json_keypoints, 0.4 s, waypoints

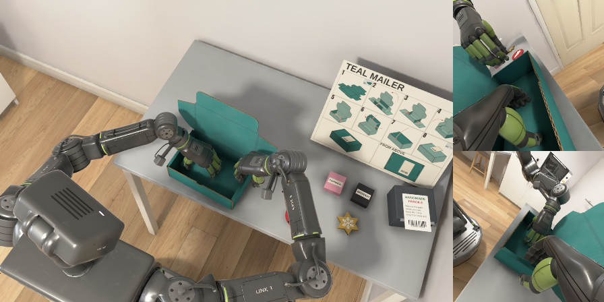R 475 -203 905, -1 0 -100, 6 100 0, 28, tips 15 25 124, 21 68 125, 4 68 125, -12 69 121, -27 70 109. L 478 -35 817, 0 -1 -100, -11 99 -1, 66, tips 15 -6 124, 21 -88 126, 4 -86 125, -13 -88 121, -28 -89 109. Base. Camera -74 -373 2136, 44 20 -88, 43 -90 1
{"right": {"points": [475.6, -202.7, 1024.7, 473.3, -226.8, 904.7, 476.1, -178.9, 904.7], "thumb": [15.2, 25.4, 124.1], "index": [21.1, 68.2, 125.4], "middle": [4.2, 68.4, 125.4], "ring": [-12.1, 68.7, 121.4], "little": [-27.4, 70.5, 108.9]}, "left": {"points": [478.9, -33.9, 937.2, 473.9, 7.9, 816.8, 482.9, -77.5, 817.5], "thumb": [15.1, -6.0, 124.5], "index": [21.4, -87.5, 125.8], "middle": [3.8, -86.2, 125.1], "ring": [-12.8, -88.0, 121.3], "little": [-27.5, -89.3, 109.0]}, "base": [0.0, 0.0, 0.000]}

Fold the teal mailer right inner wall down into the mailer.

{"right": {"points": [467.3, -201.5, 1014.6, 465.1, -225.7, 894.6, 467.8, -177.7, 894.5], "thumb": [15.4, 24.7, 123.9], "index": [21.0, 68.3, 125.3], "ring": [-13.0, 68.2, 121.3], "little": [-27.5, 70.6, 108.9]}, "left": {"points": [479.8, -32.8, 928.7, 474.5, 10.2, 808.7, 483.9, -76.0, 808.7], "thumb": [11.1, -7.7, 124.3], "index": [20.4, -87.7, 124.8], "middle": [2.8, -92.4, 126.1], "little": [-27.5, -89.2, 108.9]}, "base": [0.1, -0.1, 0.000]}
